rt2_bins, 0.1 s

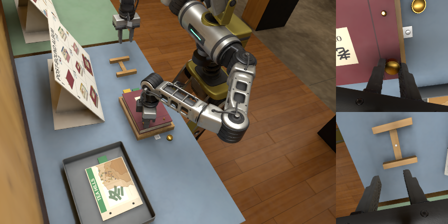R 308 -240 141, 0 0 -100, 100 -6 0, 39. L 403 179 72, 0 0 -100, 42 91 0, 24. Base. Camera 759 708 906, -42 -49 -76, -86 49 16

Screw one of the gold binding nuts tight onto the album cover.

0 128 128 128 128 128 128 164 128 128 128 128 128 85 218 128 128 128
